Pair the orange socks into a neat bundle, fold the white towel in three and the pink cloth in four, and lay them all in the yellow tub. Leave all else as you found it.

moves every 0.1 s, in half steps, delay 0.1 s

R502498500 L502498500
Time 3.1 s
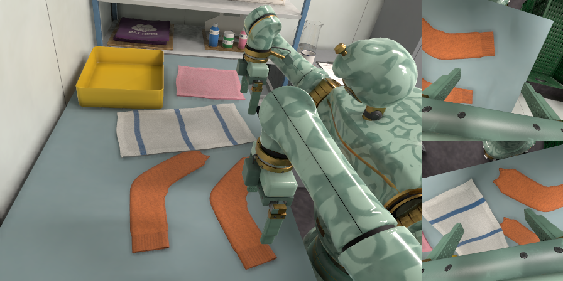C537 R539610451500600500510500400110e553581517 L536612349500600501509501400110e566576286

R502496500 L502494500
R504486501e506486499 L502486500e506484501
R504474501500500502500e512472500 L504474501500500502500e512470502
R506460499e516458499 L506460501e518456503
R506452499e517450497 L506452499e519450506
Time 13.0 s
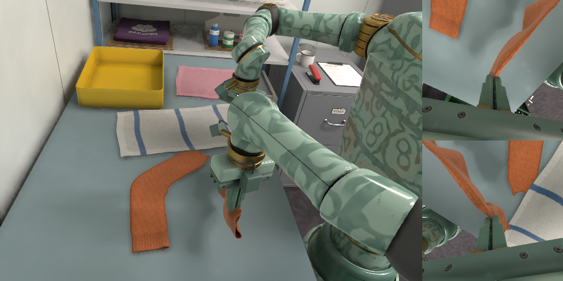C537 R528620435499600500416499555003e553564503 L524620362500600500593500537003e564560302

R486480501 L486478501
R494492499500500500500
hold
L500500500
R502500500
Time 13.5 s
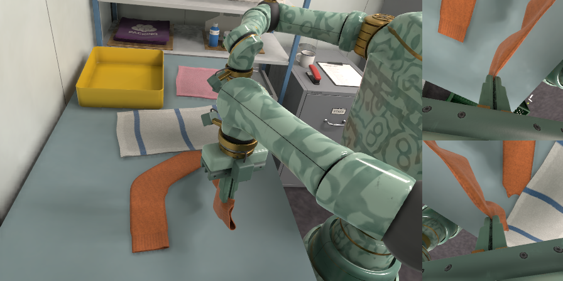C537 R526617435499600500416500555003e552563502 L522617362500600500593500537003e563558303

hold
L502500500
hold
hold
hold
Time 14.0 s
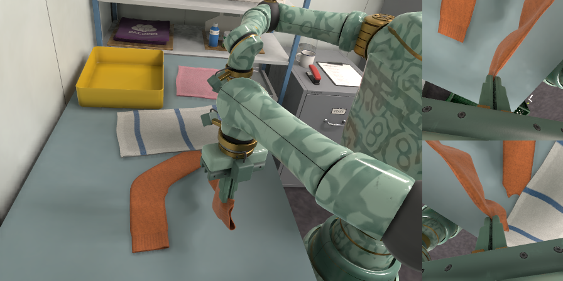C537 R526617435499600500416500555003e552563502 L522617362500600500593500537003e563558303

hold
hold
hold
hold
hold
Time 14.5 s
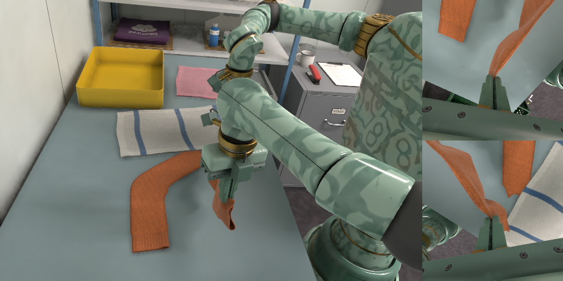C537 R526617435499600500416500555003e552563502 L522617362500600500593500537003e563558303

hold
hold
hold
hold
hold
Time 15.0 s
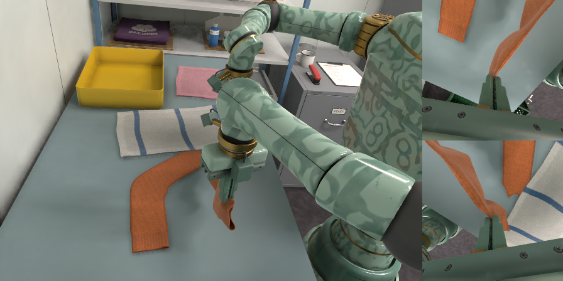C537 R526617435499600500416500555003e552563502 L522617362500600500593500537003e563558303

hold
hold
B502498500
B505495500
B508492499
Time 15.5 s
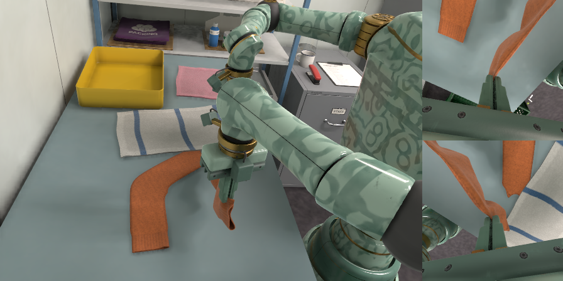C537 R526617435499600500416500555003e552563502 L522617362500600500593500537003e563558303

B511490499
B513488499
B515486499
B517483499
B519481499
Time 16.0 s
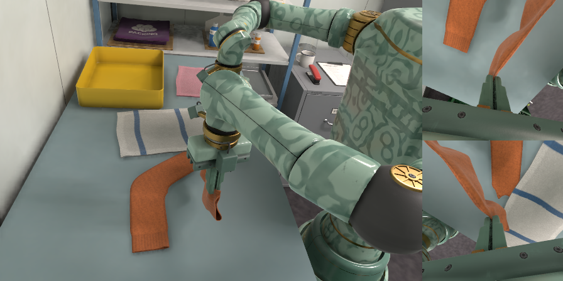C537 R519617441499600500417500555003e546563508 L514617368500600500593500537003e556558308

B521480499
B523478499
B524477499
B525476498
B525476498
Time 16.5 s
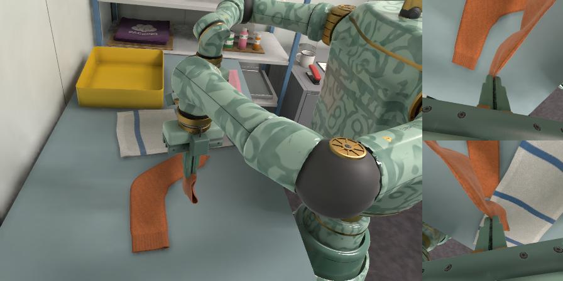C537 R506617452499600500417500556003e534563518 L501617379500600500593500537003e544558318

B526475498
B526475499
B525476499
B524476499
B524477498
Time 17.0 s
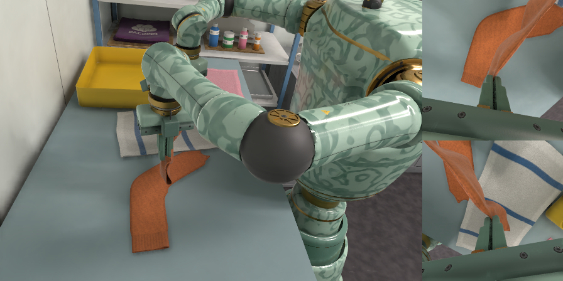C537 R491617465500600500417500556003e518563532 L485617392500600500593500536003e526558333

B523478498
B521480498
B519481499
B518483499
B515486499
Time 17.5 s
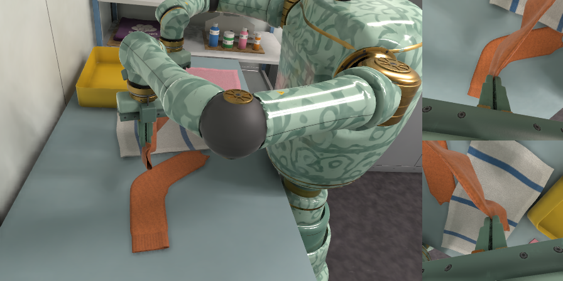C537 R479617475499600500418500557003e507563542 L474617402500600500594500535003e514558343

B513488499
B510490500
B508492500
B505495500
hold
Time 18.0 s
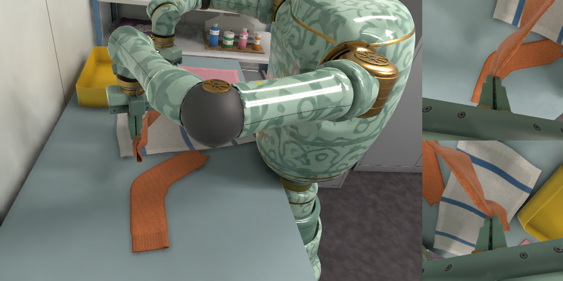C537 R474617480500600500418500557003e501563547 L468617407500600500594500535003e508558347

hold
hold
hold
hold
hold
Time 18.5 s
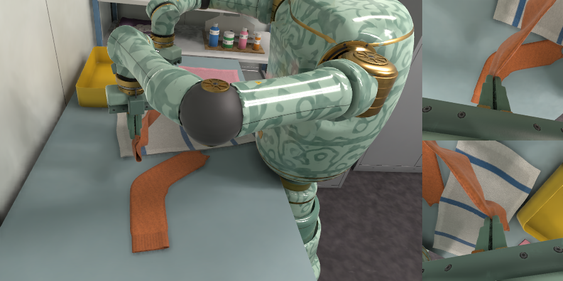C537 R474617480499600500418500557003e501563547 L468617407500600500594500535003e508558347

hold
hold
hold
hold
hold
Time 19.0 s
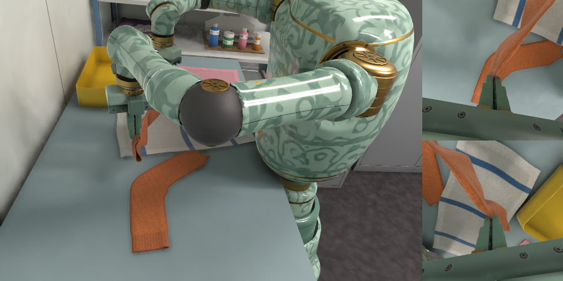C537 R474617480499600500418500557003e501563547 L468617407500600500594500535003e508558347

hold
hold
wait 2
R501498482500502500500 L493498482500502500500
R501500460500506500500 L485500463500506500500
R499500427500510500500 L472500434500508500500
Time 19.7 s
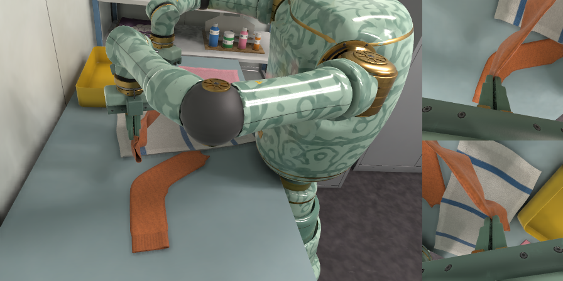C537 R474617476500600500419500558003e499563543 L466617404500600500594500534003e509558346

R500500402500512500500 L464500412500512500500
R500498390500514500500 L458500399500514500500
R503500389498514500500 L462502399500514500500
R509506400498512500500 L472506409500512500500
R520516414498510502500 L490514423500510500500
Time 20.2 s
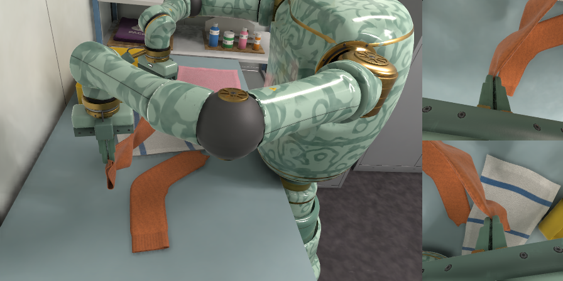C537 R474618449500600500426500567003e491565519 L457618379501600500597499523003e515556337

R539530442498506502500 L520530447
R556544464 L547546466
R565552478 L561554479
R568558482 L564558482
R566558482e511554484 L564560482
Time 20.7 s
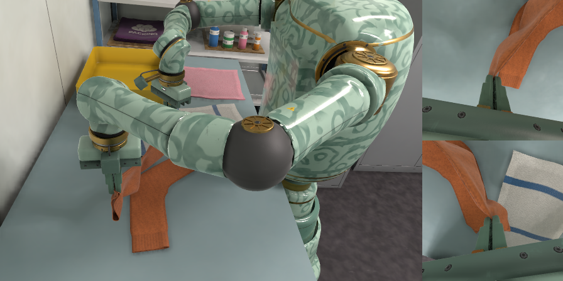C537 R487630439499600500428499569003e491574511 L468630370500600500598500521003e524562327

R562558483 L564560484500500500500
R558556484 L558558484
R556556486498502500500 L554558486
R552554485 L549558487
R547552486e510530479 L547554488
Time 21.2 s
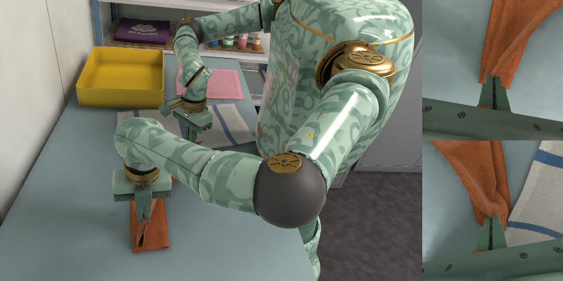C537 R502645435499600499428500569002e495586507 L482646366500600500598500521003e534568320

R536540491500500498500e504512480 L536542491
R523526494500500498526 L525528495500500500526
R513512496 L513514498
hold
hold
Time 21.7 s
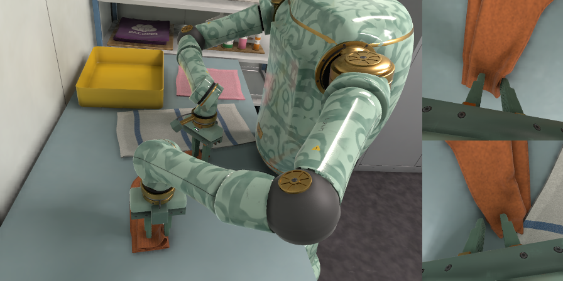C537 R507652433500600500428500569028e495589504 L488652364500600500598500521029e538571319

L502498500
R507500493 L512498502
R517500487 L522500504
R524498480 L531500506
R527498477 L535500507
R525498476 L533500506
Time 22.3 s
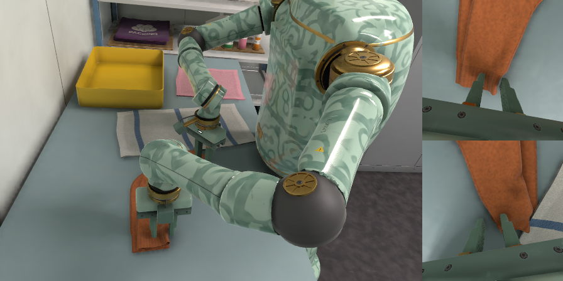C537 R510652431500600500428500569028e496589501 L492652365500600500598500521029e539571318

R522498480e501494474 L527500507
L516498503
R505500497 L506498501
R502500500
hold
